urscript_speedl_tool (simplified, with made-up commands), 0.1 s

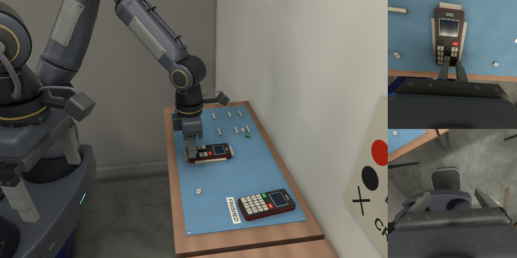R -223 316 328, 0 100 0, -17 0 -99, 110. L -20 502 633, 1 100 -3, 13 -4 -99, 18. Base. Camera 533, -2 56 83, 100 3 0

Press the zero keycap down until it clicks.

right: speedl(in_tool([-0.009, 0.004, -0.002, 0.00, 0.00, 0.00]), a=5)
right: rq_move(0)
left: speedl(in_tool([-0.005, -0.001, 0.056, 0.00, 0.00, 0.00]), a=5)
left: rq_move(214)
set_base([0.000, 0.000, 0.00])
